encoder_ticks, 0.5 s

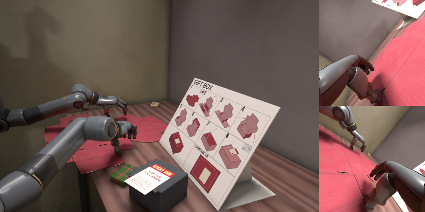R joints 24 33 -46 112 37 -39 4, 541 48 29, 24 35 -90, 50 75 43, 56, tips 16 11 121, 27 84 124, 6 84 124, -16 84 121. L joints -8 22 0 117 5 -46 7, 565 366 31, 43 19 -88, -90 7 -42, 57, tips 16 -11 122, 27 -84 124, 6 -84 124, -16 -84 121. Torso joints 572. Base. Camera 427 -766 429, 29 91 -29, 95 -30 2
2320,2425,1525,3326,2474,1606,2090,56,16,11,121,27,84,124,6,84,124,-16,84,121,1954,2303,2045,3383,2102,1520,2129,57,16,-11,122,27,-84,124,6,-84,124,-16,-84,121,572,0,0,2048

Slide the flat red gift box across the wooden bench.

2307,2427,1521,3324,2471,1614,2087,70,20,-2,120,27,84,124,6,84,124,-16,84,121,1943,2295,2043,3376,2097,1533,2129,71,22,3,120,27,-84,124,6,-84,124,-16,-83,121,571,0,0,2048
